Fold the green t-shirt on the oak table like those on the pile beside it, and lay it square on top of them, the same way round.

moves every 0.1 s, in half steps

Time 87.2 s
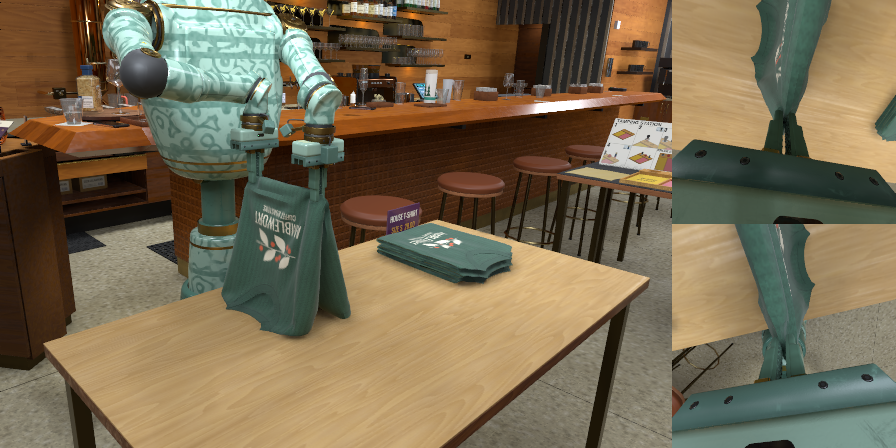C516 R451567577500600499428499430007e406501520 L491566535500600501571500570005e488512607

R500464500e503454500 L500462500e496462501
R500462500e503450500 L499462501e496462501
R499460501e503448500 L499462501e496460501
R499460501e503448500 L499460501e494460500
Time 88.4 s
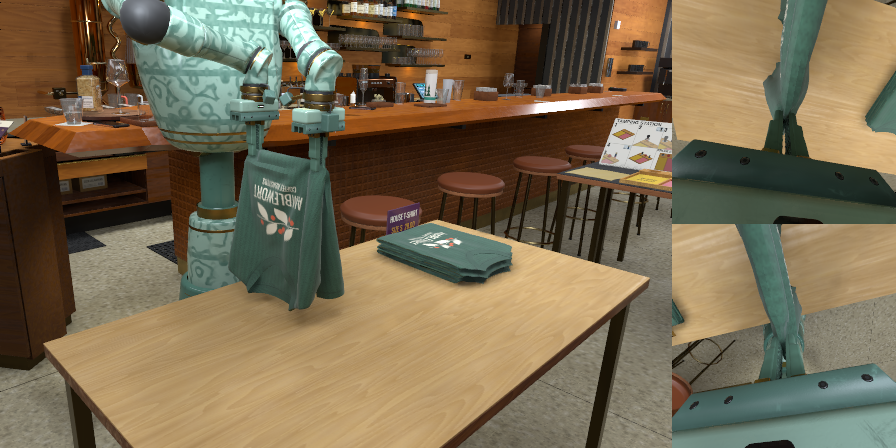C516 R451551576499600500429499430007e409477520 L491551535500600501571500570005e485494607

hold
R499498501
hold
hold
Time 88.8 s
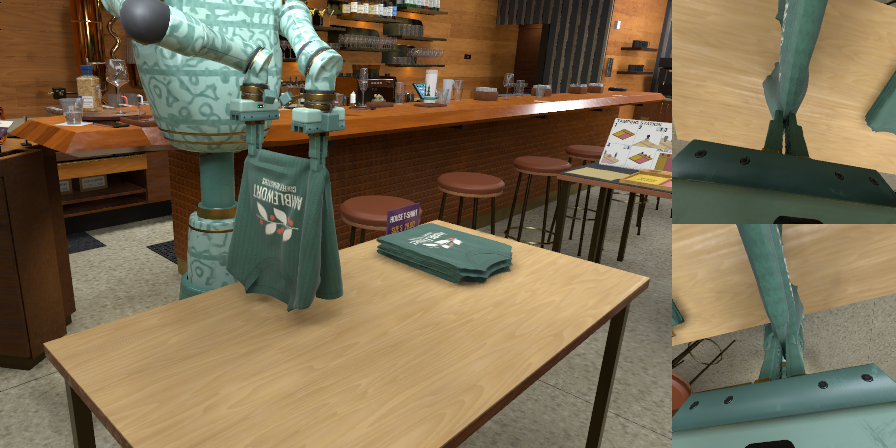C516 R451551576499600500428499430007e409477520 L491550535500600501571500570005e485494607

hold
hold
hold
hold
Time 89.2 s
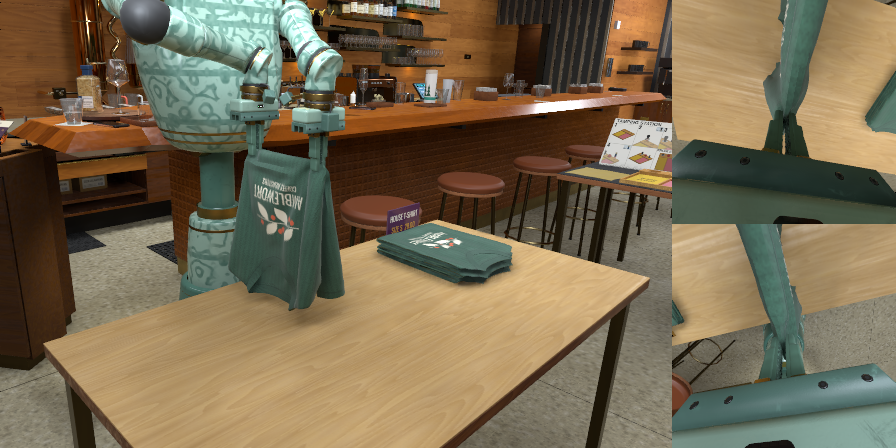C516 R451551576499600500429499430007e409477520 L491550535500600501571500570005e485494607

hold
hold
hold
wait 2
L501498501499500501500
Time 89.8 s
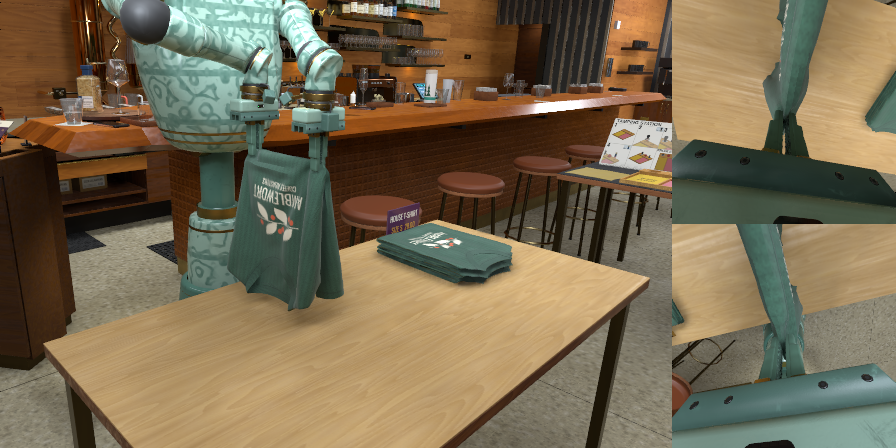C516 R451551576499600500429499430007e409477520 L491550535500600500571500570005e485494607

R501498501499498499500 L507496507499498501500
R504498504499494499500 L514494511500494500500
R506496503500492500500 L520494514500492500500
R506496500500490500500 L520496514499490501500
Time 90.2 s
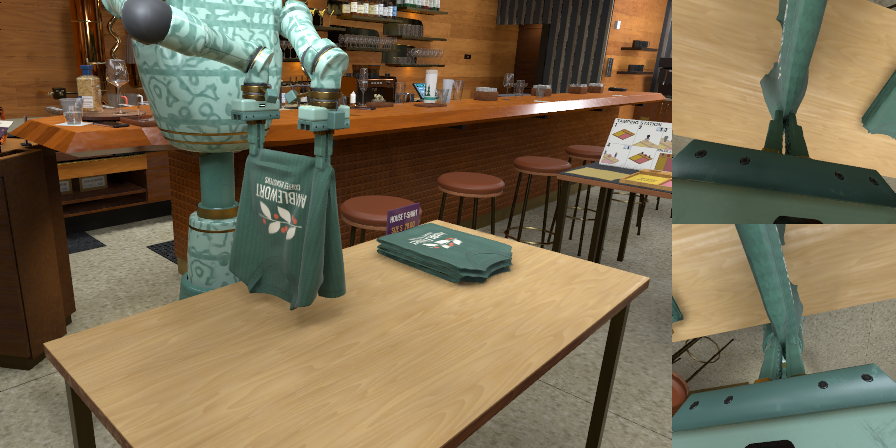C516 R452550577500600500432500427007e409477521 L495550537499600500568501573005e488496609

R506496494499488501500 L521496515499488501500
R507494493499486501500 L524496515499486501500
R508494491497484503500 L527494515499484501500
R508494491496484501500 L527494515499484501500
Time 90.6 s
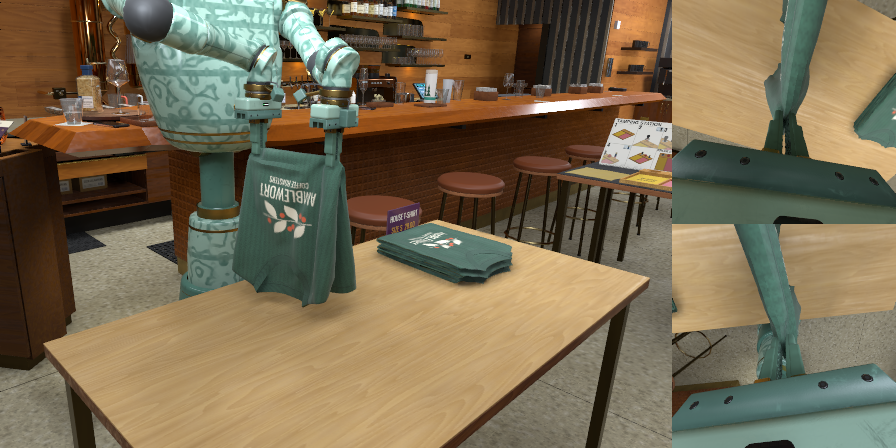C516 R453550575498600498440497420007e410476521 L500549540498600498560503580005e491499612

R510494487496482501500 L530494515497482503500
R510494484496482501500 L531494514496482501500
R512494481496480504500 L533494515496480501500
R514492480496480504500 L534494517496480504500
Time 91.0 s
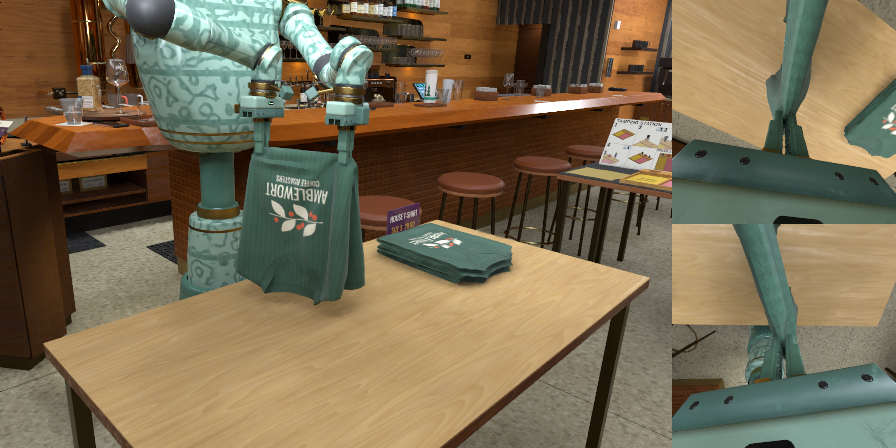C516 R456549571497600495452494413007e411475521 L507548543497600495548506587005e495501616

R517492477494480503500 L537494517494478503500
R517492474492478503500 L537494514494478503500
R519492471492476503500 L537494514494478503500
R521492470492476503500 L537492514492476503500
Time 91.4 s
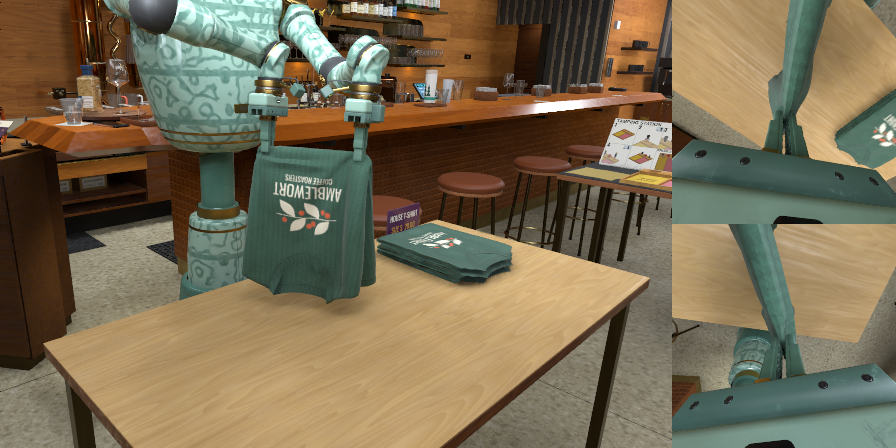C516 R460547565496599489467489406007e413473521 L515547546496599490533511594005e500503621

R524492467492476503500 L540492514490476502500
R525492466490476502500 L540492514492476503500
R529490464489476503497 L541492512492474503500
R532490461489474503500 L540492511490474502500
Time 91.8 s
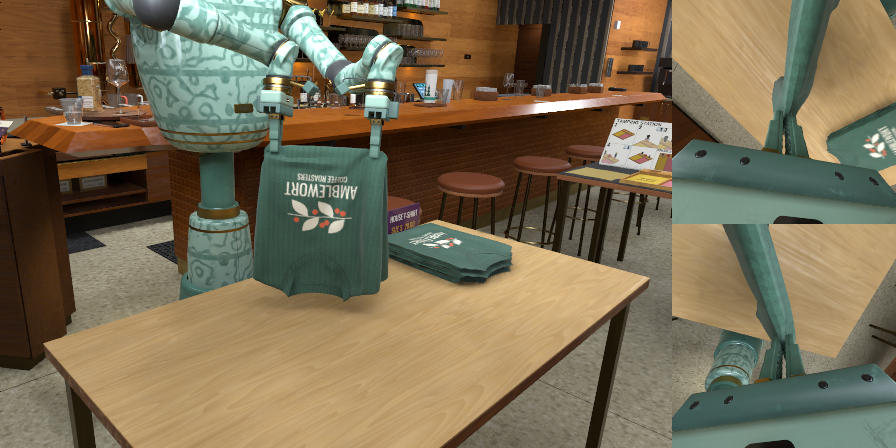C516 R466546558497598481484481403007e414471522 L524545549496598482515518597005e504505626

R533490460487474502500 L540492511489474500500
R533490460489474500500 L540492511489474500500
R536490457489474500500 L540492511489474500500
R539492457486474500500 L538492509487474499500
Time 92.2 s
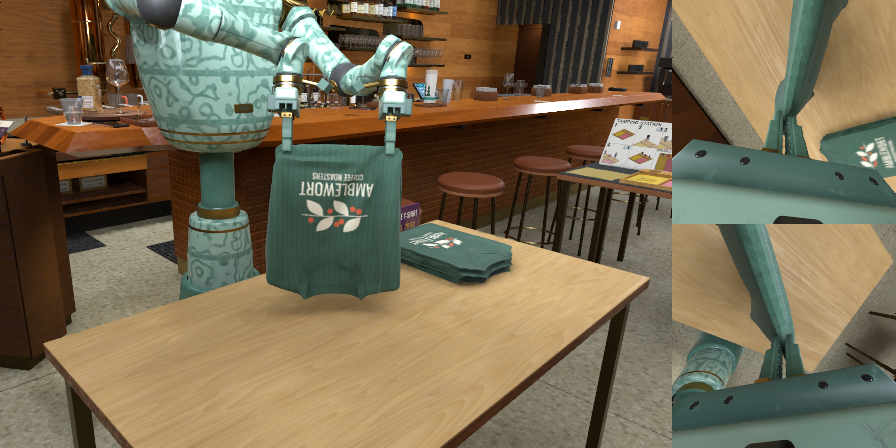C516 R474544549501596473503473404006e416470523 L532543551500596473497527596005e507507631

R542492457484474499500 L538492509487474499500
R542490457486476497500 L537492508487474499500
R542490457486476497500 L535492507487474499500
R543490458486474497500 L534490505486476497500
